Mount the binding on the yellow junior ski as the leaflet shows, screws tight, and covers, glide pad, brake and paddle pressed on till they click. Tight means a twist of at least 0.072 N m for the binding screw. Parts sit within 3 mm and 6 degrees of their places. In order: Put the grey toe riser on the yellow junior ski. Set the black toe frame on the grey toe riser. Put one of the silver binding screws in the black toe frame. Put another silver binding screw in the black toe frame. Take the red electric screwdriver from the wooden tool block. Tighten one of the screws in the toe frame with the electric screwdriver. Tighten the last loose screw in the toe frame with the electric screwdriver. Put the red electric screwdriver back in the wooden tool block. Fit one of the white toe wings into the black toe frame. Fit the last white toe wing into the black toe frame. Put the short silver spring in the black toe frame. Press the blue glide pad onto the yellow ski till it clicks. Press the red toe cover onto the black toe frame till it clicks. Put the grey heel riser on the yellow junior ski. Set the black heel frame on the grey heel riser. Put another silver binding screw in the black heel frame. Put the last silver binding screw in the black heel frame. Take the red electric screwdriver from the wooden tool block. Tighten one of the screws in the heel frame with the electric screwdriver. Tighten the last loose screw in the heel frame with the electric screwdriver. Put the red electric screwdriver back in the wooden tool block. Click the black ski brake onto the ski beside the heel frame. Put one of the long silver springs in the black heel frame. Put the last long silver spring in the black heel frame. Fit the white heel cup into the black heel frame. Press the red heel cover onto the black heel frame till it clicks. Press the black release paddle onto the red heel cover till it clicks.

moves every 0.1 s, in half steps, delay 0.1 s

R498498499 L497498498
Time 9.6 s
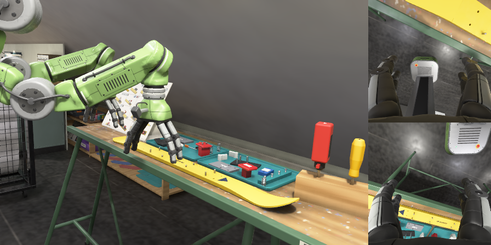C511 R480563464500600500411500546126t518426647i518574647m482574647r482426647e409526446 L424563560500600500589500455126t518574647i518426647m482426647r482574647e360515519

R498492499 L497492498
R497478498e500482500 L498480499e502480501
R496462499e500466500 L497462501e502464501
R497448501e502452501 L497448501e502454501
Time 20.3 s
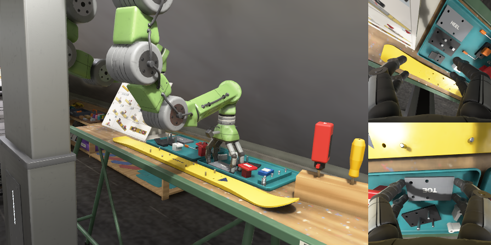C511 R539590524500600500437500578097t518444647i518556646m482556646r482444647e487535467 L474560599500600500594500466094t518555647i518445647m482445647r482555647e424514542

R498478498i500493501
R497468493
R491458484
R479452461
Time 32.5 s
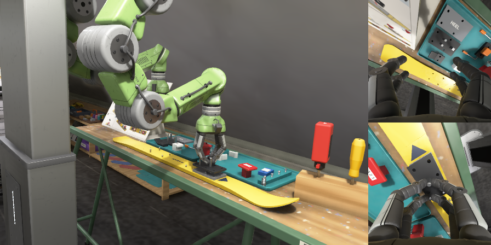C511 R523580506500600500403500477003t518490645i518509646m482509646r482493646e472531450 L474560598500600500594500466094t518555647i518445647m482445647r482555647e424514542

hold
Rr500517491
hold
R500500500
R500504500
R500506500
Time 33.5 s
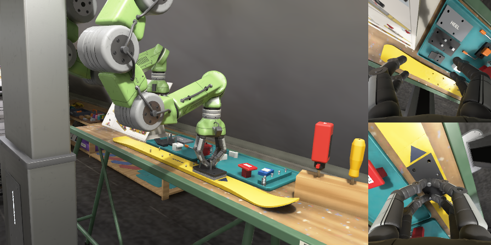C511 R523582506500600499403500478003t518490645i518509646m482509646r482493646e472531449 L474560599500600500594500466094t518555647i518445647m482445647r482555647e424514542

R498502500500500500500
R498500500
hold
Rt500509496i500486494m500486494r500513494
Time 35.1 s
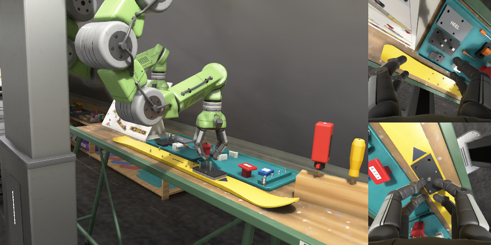C511 R523575506500600499403500478015t518485646i518516646m482515646r482485646e473528450 L474560599500600500594500466094t518555647i518445647m482445647r482555647e424514542

Rm500501500
R498500500
Rt500500501
Rt500492504i500509503m500508503r500491503
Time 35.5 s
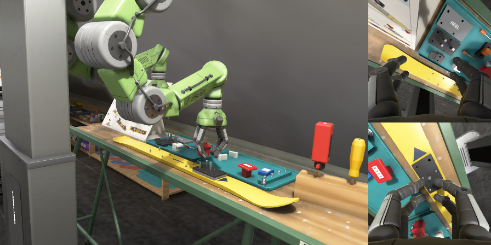C511 R523574506500600499403499478017t518483646i518516646m482516646r482484646e473528450 L474560599500600500594500466094t518555647i518445647m482445647r482555647e424514542

Rt500475505i500527505m500527505r500473505
Rt500457503i500545503m500545503r500455503
Rt500456498i500548497m500548497r500452497
Rt500467495i500534495m500534495r500466495
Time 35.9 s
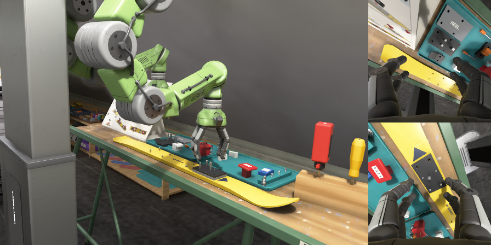C511 R523574506500600499403499478082t518451652i518549652m482549652r482451652e473528450 L474560599500600500594500466094t518555647i518445647m482445647r482555647e424514542

Rt500482495
hold
Rt500497499
Rt500500501
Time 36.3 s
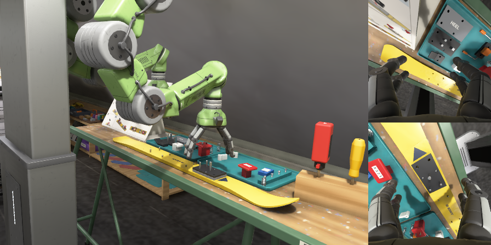C511 R523574506500600499403499478126t518426646i518573647m482573647r482427647e473528450 L474560599500600500594500466094t518555647i518445647m482445647r482555647e424514542

R502498498500502500500t500508501i500497500m500497500r500503500
R516498499500510500500t500514501i500492500m500492500r500508500
R536500503502518500500t500511500i500489500m500489500r500511500
R560500505504528501500t500508499i500489499m500489499r500510499
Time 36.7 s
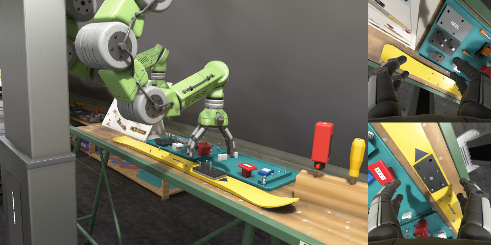C511 R525574506499600499402499482116t518436648i518568647m482568647r482432647e474528451 L473560599500600500594500466094t518555647i518445647m482445647r482555647e424514542

R580500507506540499500t500505499i500490499m500490499r500510499
R598500510507550497500t500505499i500489499m500489499r500510499
R610500511507556497500t500505500i500488500m500488500r500512500
R618500512507560497500t500506500i500487499m500487499r500513500
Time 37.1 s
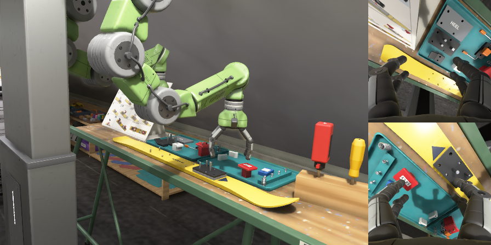C511 R543575508500600503401499512095t518443647i518554646m482554646r482445646e483529458 L474560599500600500594500466094t518555647i518445647m482445647r482555647e424514542

R618500510507560495500t500507500i500487494m500487494r500513495
R618498512507560493500t500508500i500487489m500487489r500512490
R616498512507560493500t500508500i500487486m500487486r500513485
R610498511505556493500t500509496i500489490m500489490r500511489
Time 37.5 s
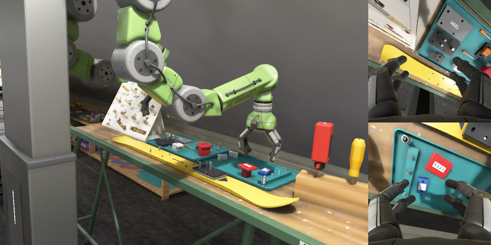C511 R569575511504600507415499553069t518452647i518537639m482537639r482462640e499528467 L474560599500600500594500466094t518555647i518445647m482445647r482555647e424514542

R598500510505550493500t500509492i500490495m500490495r500511494
R578500509505542493500t500509489i500491498m500491498r500510498
R560500507503532494500t500512488i500489499m500489499r500511499
R542500506501524494500t500510491i500489499m500489499r500511499
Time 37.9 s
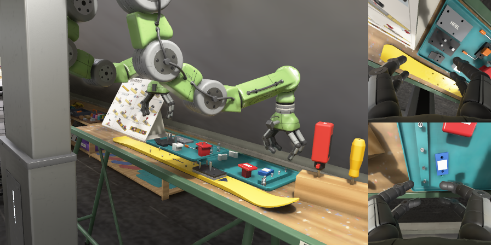C511 R588576513509599508438500578044t518464637i518524631m482524631r482475631e513524472 L474560599500600500594500466094t518555647i518445647m482445647r482555647e423514542

R528498503501516496500t500509495i500495500m500495500r500505500
R512500500502508498500t500508498i500496500m500496500r500505500
Rt500509500
R498500500500500498500t500503500r500501500
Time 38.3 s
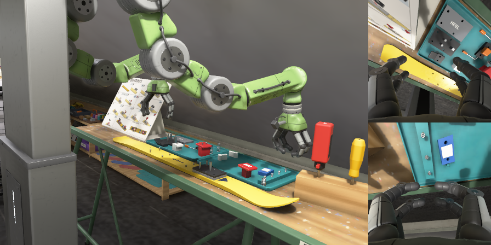C511 R594576514511599507446500584024t518476630i518517631m482517631r482484631e518521474 L474560599500600500594500466094t518555647i518445647m482445647r482555647e423514542

Rt500502499i500494498m500494498r500505498
Rt500502500i500499500m500499500r500501500
R496498499t500503500
Rt500505499i500497498m500497498r500503498
